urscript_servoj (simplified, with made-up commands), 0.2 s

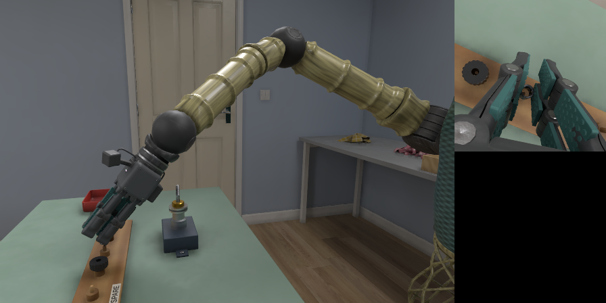R joints 122 18 38 81 93 31 58, 1019 -98 65, 64 8 -76, 13 -99 1, 15. Torso joints 509. Camera 931 462 313, -28 -94 -19, -96 28 0
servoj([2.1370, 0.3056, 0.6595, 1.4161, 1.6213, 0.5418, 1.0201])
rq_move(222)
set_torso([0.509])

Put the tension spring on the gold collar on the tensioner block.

servoj([2.1934, 0.3292, 0.6660, 1.4635, 1.6450, 0.5684, 1.0048])
rq_move(234)
